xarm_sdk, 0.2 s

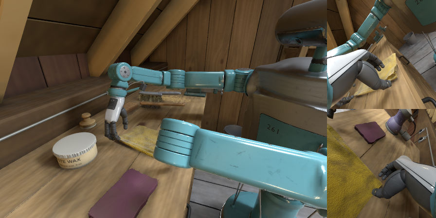R 663 -316 903, -18 -17 -97, 73 63 -24, 42, tips 15 18 124, 21 75 125, 4 75 126. L 529 -104 903, -12 -29 -95, 60 74 -30, 44, tips 15 -16 125, 21 -75 125, 4 -75 125. Camera 737 193 1205, -41 -82 -39, -89 45 -1
right.set_servo_cartesian([663.2, -315.7, 902.9, -165.8, 0.4, 131.0])
right.set_gripper_position(371)
right.move_thumb(14.7, 18.2, 124.4)
right.move_index(21.1, 75.3, 125.2)
right.move_middle(4.4, 74.8, 125.7)
left.set_servo_cartesian([529.3, -104.2, 903.4, -162.4, 5.2, 142.5])
left.set_gripper_position(389)
left.move_thumb(14.9, -15.9, 124.7)
left.move_index(21.3, -74.9, 125.3)
left.move_middle(3.8, -74.8, 125.5)

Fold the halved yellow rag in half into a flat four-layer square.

right.set_servo_cartesian([648.8, -309.8, 921.8, -167.0, 1.3, 121.4])
right.set_gripper_position(373)
right.move_thumb(15.2, 18.3, 124.6)
right.move_index(21.1, 75.0, 125.6)
right.move_middle(4.4, 75.1, 125.7)
left.set_servo_cartesian([526.2, -82.6, 928.6, -162.9, 4.3, 147.3])
left.set_gripper_position(373)
left.move_thumb(15.0, -17.4, 124.5)
left.move_index(21.4, -75.0, 125.2)
left.move_middle(3.8, -75.4, 125.5)
